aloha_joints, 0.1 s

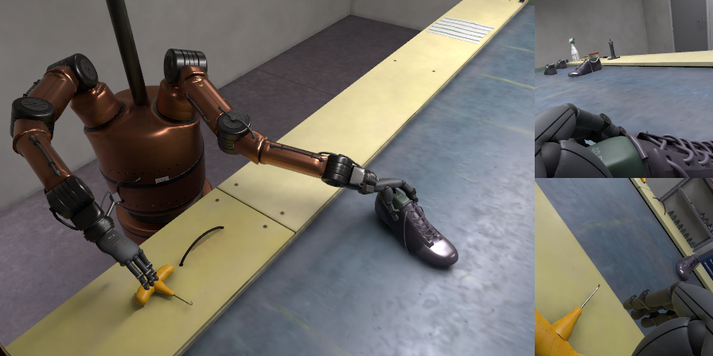R joints 3 79 47 46 -50 42 -26, 679 74 91, 6 7 -100, 61 79 9, 81, tips 13 -10 103, 18 89 104, 3 90 105, -11 90 102. L joints 22 95 -110 47 64 22 86, 530 750 51, 52 47 -71, 43 -86 -26, 52, tips 11 1 105, 18 -62 105, 3 -64 105, -11 -65 102. Torso joints 71. Camera 1277 327 844, -76 6 -65, 10 99 -3
[0.383, 1.655, -1.926, 0.815, 1.110, 0.376, 1.502, 0.64, 0.011, 0.001, 0.105, 0.018, -0.062, 0.105, 0.003, -0.064, 0.105, -0.011, -0.065, 0.102, 0.045, 1.371, 0.821, 0.794, -0.877, 0.728, -0.445, 1.00, 0.013, -0.010, 0.103, 0.018, 0.089, 0.104, 0.003, 0.090, 0.105, -0.011, 0.090, 0.102, 0.071]

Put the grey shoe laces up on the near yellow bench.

[0.267, 1.566, -1.786, 1.005, 1.150, 0.295, 1.277, 0.46, 0.014, -0.035, 0.101, 0.017, -0.045, 0.100, 0.004, -0.054, 0.102, -0.010, -0.059, 0.101, 0.048, 1.368, 0.820, 0.802, -0.877, 0.724, -0.443, 1.00, 0.013, -0.010, 0.103, 0.018, 0.089, 0.104, 0.003, 0.090, 0.105, -0.011, 0.090, 0.102, 0.071]
